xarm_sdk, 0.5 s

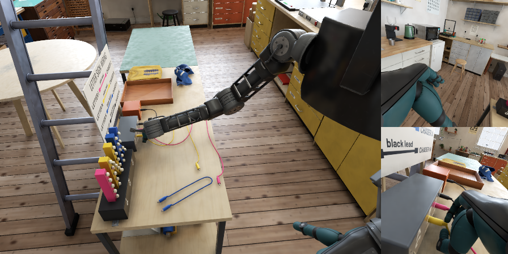R 472 -640 25, 23 -29 -93, -58 -81 10, 6, tips 17 32 106, 18 62 108, 6 44 72, -10 40 66. L 521 133 364, 18 -66 -73, -98 -21 -6, 96, tips 15 12 123, 21 -106 124, 4 -106 125, -13 -107 122. Base. Camera 744 170 812, -42 -62 -66, -81 59 -3
right.set_servo_cartesian([472.2, -640.5, 25.2, 173.6, -20.8, -33.1])
right.set_gripper_position(53)
right.move_thumb(17.0, 32.0, 106.1)
right.move_index(17.9, 62.1, 107.7)
right.move_middle(6.3, 44.0, 72.0)
right.move_ring(-9.9, 40.1, 65.7)
left.set_servo_cartesian([520.9, 132.7, 363.9, -175.6, -43.0, -81.2])
left.set_gripper_position(850)
left.move_thumb(15.0, 12.0, 123.1)
left.move_index(21.1, -105.6, 124.2)
left.move_middle(4.0, -106.2, 125.3)
left.move_ring(-12.6, -106.9, 121.5)
base.move(0.0, 0.0, 0.0)

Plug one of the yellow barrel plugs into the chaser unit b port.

right.set_servo_cartesian([464.5, -624.0, 43.0, 174.8, -20.7, -31.1])
right.set_gripper_position(107)
right.move_thumb(18.0, 28.0, 107.1)
right.move_index(17.0, 65.9, 107.7)
right.move_middle(6.3, 44.0, 73.9)
right.move_ring(-9.9, 40.1, 65.9)
left.set_servo_cartesian([520.7, 132.8, 363.8, -175.6, -43.0, -81.1])
